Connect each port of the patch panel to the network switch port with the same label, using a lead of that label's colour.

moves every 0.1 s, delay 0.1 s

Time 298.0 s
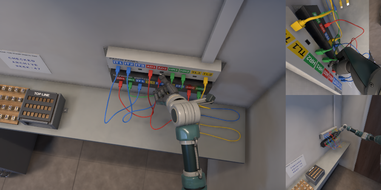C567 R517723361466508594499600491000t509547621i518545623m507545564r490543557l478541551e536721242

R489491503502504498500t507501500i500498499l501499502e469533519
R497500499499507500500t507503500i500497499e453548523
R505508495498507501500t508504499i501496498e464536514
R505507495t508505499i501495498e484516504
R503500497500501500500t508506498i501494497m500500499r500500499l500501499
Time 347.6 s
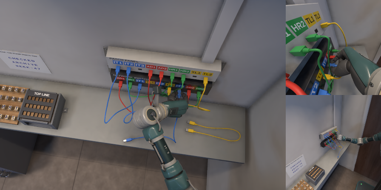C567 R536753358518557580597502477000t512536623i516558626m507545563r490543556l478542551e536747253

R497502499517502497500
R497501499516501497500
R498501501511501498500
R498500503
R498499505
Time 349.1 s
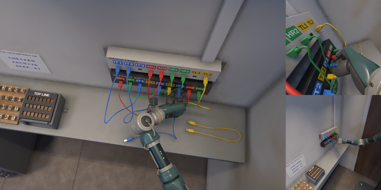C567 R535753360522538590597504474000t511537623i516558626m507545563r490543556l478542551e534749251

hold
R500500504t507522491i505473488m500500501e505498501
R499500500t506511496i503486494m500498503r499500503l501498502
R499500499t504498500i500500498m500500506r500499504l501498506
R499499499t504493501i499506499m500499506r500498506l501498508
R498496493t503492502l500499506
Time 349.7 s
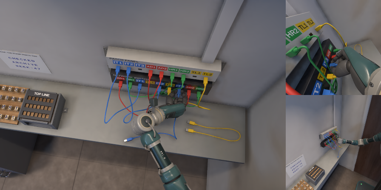C567 R535753360522538590597504475002t513535623i516560625m507544567r490542560l479540555e536749251

R497494484t503492501i499505500m500500502r500499504
R496494473t502495501i499502500m500500502r500500505
R495495463t501499500i500500501r500500503
R493496455t500501500i500499500m499500502
R492498450t499502500i500499500m499500502e504525469
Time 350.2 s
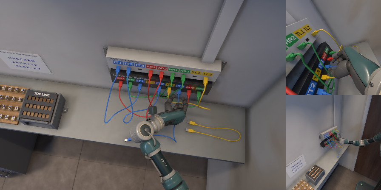C567 R534751348521538590597504475012t516527625i515565626m507543571r490540566l479539559e541756242

R491499448m500500502e495530463
R491499447m500500502e495527463
R491499447e493525462
R492499447e495521463
R492500447e493520462
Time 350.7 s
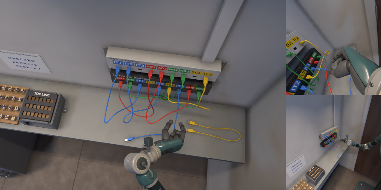C567 R530750320521538590597504476010t515529625i515565625m506543574r490540566l479539559e539770223

R492499451e492517463
R494500469e493510476
R497500489e497504492
hold
hold
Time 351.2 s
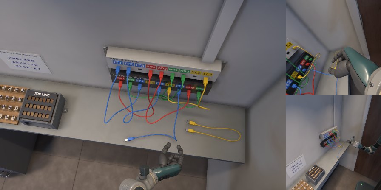C567 R528750303521538590597504475010t515529625i515565625m506543574r490540566l479539559e536775213

hold
hold
B500503500
B500512500
B500525500
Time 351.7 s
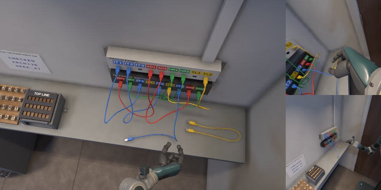C567 R527750304521538590597504475010t515529625i515565625m506543574r490540566l479539559e535775213

B500539499
B500550499
B500557499
B500561500
B500562500
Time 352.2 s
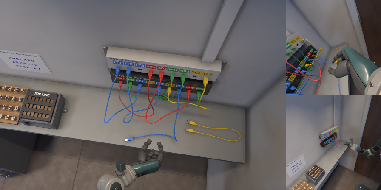C567 R503750307522538590597504475010t515529625i515565625m506543574r490540566l479539559e508775217

B500560499
B500555499
B500548499
B500538500
B500526500
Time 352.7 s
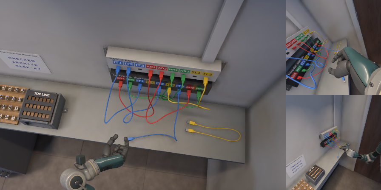C567 R474750312522538590597504475010t515529625i515565625m506543574r490540566l479539559e481775221

B500513500
hold
hold
hold
hold
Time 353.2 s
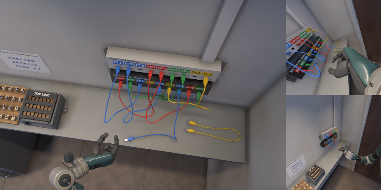C567 R470750312522538590597504474010t515529625i515565625m506543574r490540566l479539559e478775221

hold
hold
hold
hold
R503502500496493502500t500497500i500502500e505501493
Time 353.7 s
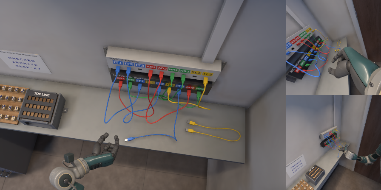C567 R470750312522538590597504475010t515529625i515565625m506543574r490540566l479539559e478775221

R507505502493486504500e506503484
R509506502491484504500i500502500e511502483
R509506502491484504500
R509505503491483504500
R508506503491483503500
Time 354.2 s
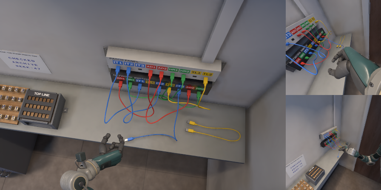C567 R473754314497551586600509498014t515526625i515567625m506543574r490540566l479539559e485775214

R508506503491483502500
R508505503491483502500
R508505504491483501500e529488497
R508506504491483500500e529486498
R508506504491483500500e527485498
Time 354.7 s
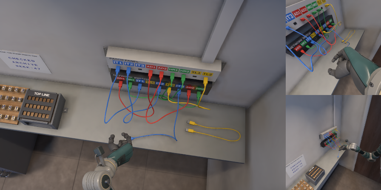C567 R477758315470564571595515527014t515526625i515567625m506543574r490540566l479539559e499769212

R508506504492483500500e526485498
R508506504493482499500
R508507504493482499500
R507507504494482498500
R507507504495482498500
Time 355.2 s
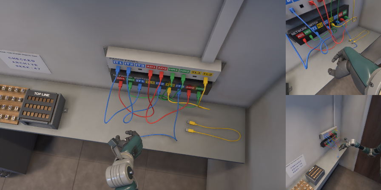C567 R481762317451573548582520554014t515526625i515567625m506543574r490540566l479539559e511761212

R507506504496481498500
R508507505497481498500
R508507505498481497500
R507508504499481497500
R507508504500481498500
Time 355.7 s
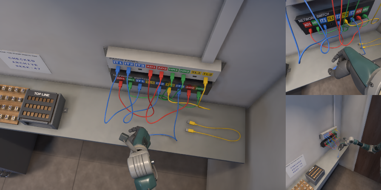C567 R485766319441578524559521578014t515526625i515567625m506543574r490540566l479539559e519754213

R507508504500481498500
R507508504501481498500
R507508504503481499500
R507509504504481500500
R507509504504481500500
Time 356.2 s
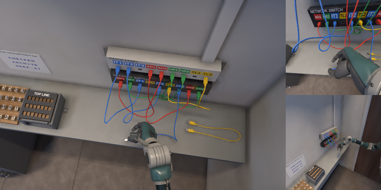C567 R490771321438578504529518594014t515526625i515567625m506543574r490540566l479539559e522750216

R506510503504482501500
R506511503505482502500
R505512503505482503500
R505513503505482504500
R504516503505482504500
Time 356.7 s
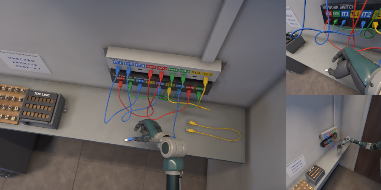C567 R493777323436576489495510599014t515526625i515567625m506543574r490540566l479539559e519750224

R503519502505482504500
R501524501504482505500
R500526501503483506500
R499516500502489504500
R499505499
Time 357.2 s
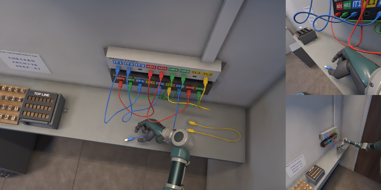C567 R495788324434570473463501593014t515526625i515567625m506543574r490540566l479539559e511748238

hold
hold
hold
hold
hold
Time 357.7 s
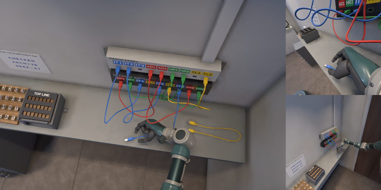C567 R495789324434570473462500593014t515526625i515567625m506543574r490540566l479539559e511748238

R499499500
hold
hold
hold
hold
R493507498500501500500
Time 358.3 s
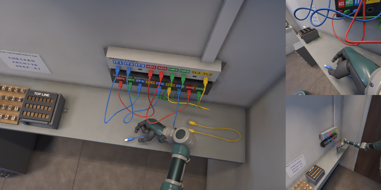C567 R495789324434570473462500593014t515526625i515567625m506543574r490540566l479539559e511748238

R488515498500503500500
R485519498500504499500
R486517499501504499500
R488516499501503500500
R491515499500502500500
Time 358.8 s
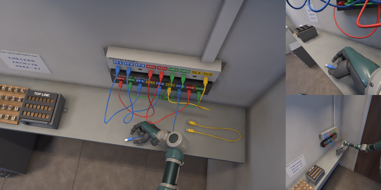C567 R489798324433571477468500595014t515526625i515567625m506543574r490540566l479539559e508753235

R494513499500502500500
R496511498
R498506498
hold
hold
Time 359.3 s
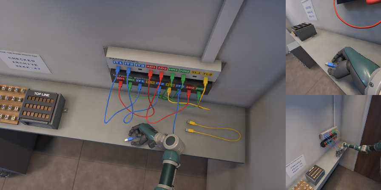C567 R487802324432570478469500595014t516526625i515567625m506543574r490540566l479539559e507755235

R498502500t499506500i500495500
R498503500500499499500
Ri500495500
Rt498505500i500494500
Rt498505500i500494500
Rt498505500i500493500
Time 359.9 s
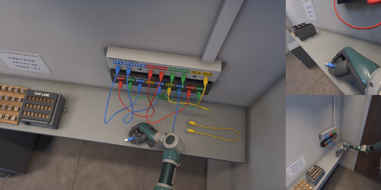C567 R487802324433571478469500595005t517532625i516561626m506543574r490540566l479539559e506754236

Rt498506499i500493499
Rt498503499i500496499
Rt499507497i501492497m500500499r500500499l500500499
R499502496499500500500t500511496i502488496m500500497r500500497l501500497
R499492488498501500500t500512496i502488496
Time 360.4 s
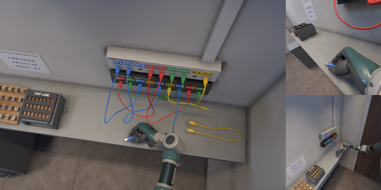C567 R487802324433571478469500595001t516535625i516558626m506544574r490540566l479539559e506754236

R498479479497503501500m500500497r500500497l501501497
R498466471495506504500t500510497i502490496m500500497r500500497l501500497
R497463468492508507500i502489496m500500497r500500497l500500498
R498462476489510509500t500511497m500500497r500500497l500500498
R500463487488511510500m500500497r500500497l500500498
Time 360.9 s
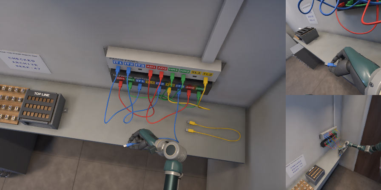C567 R486789312426564478478508597000t516535624i516557626m506544569r490540561l479539555e515756217

R501464495488512510500m500500497l500501498
R501465498488512510500t500510497i501490497m500500497r500501498l500501498e512491492
R501465498488512510500t500507498i501493498m500500497
R501465497488512510500t500505498i501494498m500500499r499502500l500501500
R501465497489512510500m500500501r499501501l500500502
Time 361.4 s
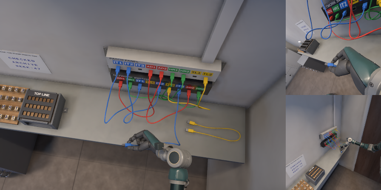C567 R487769310412545484497527596001t515535625i516558626m506544564r491541557l479541552e521752212

R501465497489511510500m500500502r500500502
R501465497488511510500t500506499m500500502r500500502
R500465497488512509500
R500465497488512509500
R500466497488512510500
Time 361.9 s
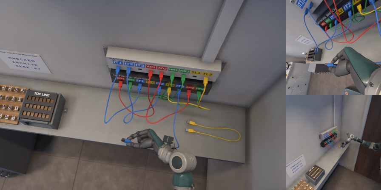C567 R488750310404527497511548587001t515534625i516557626m506544567r490542560l478541554e526746208

R501466497489512510500
R500467498489512510500
R500469500488512510500
R501472503488512509500
R501476506488511509500
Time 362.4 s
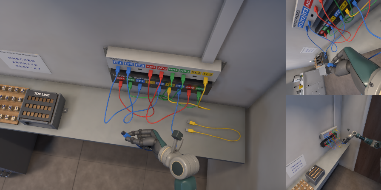C567 R489733310402511515518568571001t515534625i516557626m506544567r490542560l478541554e531740207

R501480509489511510500
R501484512489512510500
R501487514488512509500
R502489517488512509500
R502492519488512510500
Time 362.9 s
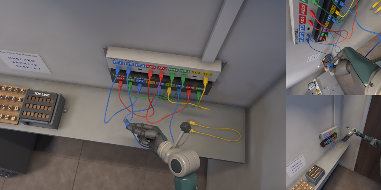C567 R490723317406500535519585550001t515534625i516558626m506544567r490542560l478541554e533736212

R502495521488512510500
R502497523489512509500
R502497524489512509500
R502498526488512509500
R502499529488512509500
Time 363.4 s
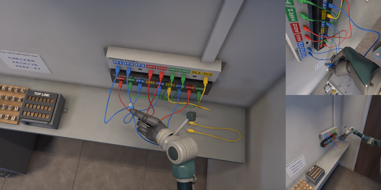C567 R492721331417494555511596527001t515534625i516558626m506544567r490542560l478541554e530734223

R503500532488512509500
R503500534489512509500
R503501536490511508500
R503503537491509507500t501507498m500500501l500500501
R503503534493508505500t501508498i501492498
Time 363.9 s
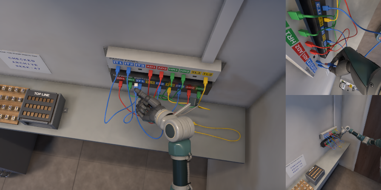C567 R495722350431495572499600505001t515535625i516558626m506544567r490542560l478541554e523731240

R501501521496505503500t500509497m500500499r500500499l500500499
Rt501510497i502490497m500500498r500501498
R499498498500501500500t501509497i502491497m500500497l500501498
Rt500506499i501493498m500500499r500500499l501500499
Rm500500501r500499501l501500501
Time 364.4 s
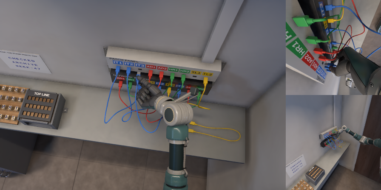C567 R496722358436496577495600500001t515535625i516558626m506544565r490542558l478541553e521730244

Rm500500502
hold
R499499499
hold
hold
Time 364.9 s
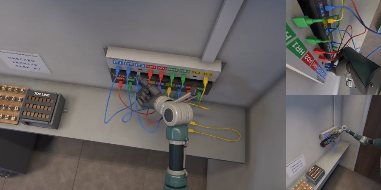C567 R496723358436497577495600500001t515535625i516558626m506544567r490542559l479541554e521730244

hold
hold
R499499503495502498500
R499499506491504497500
R499499506t501507498i501492498m500500501r500500501
R499499504498501499500
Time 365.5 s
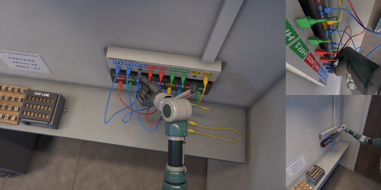C567 R497723360439504579497600492001t515535625i516558626m506544567r490542560l479541554e519726248

R500499502
R499499501l500499501
R498499501
R497499501
R498499501
